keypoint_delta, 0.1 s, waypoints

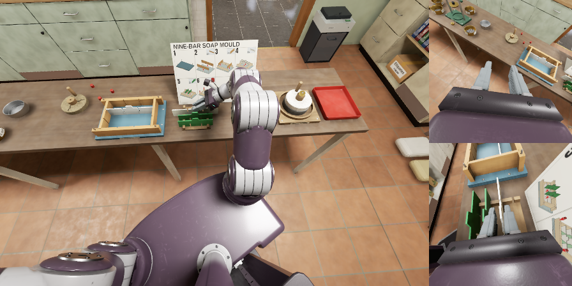R -95 698 576, -83 56 -6, -7 0 100, 19. L -611 379 122, -41 57 72, 87 1 48, 39. Base. Camera 769, 0 88 47, 100 0 0

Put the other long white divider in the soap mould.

R500500499499500521502500483 L499500499503499501502500502 B500500500
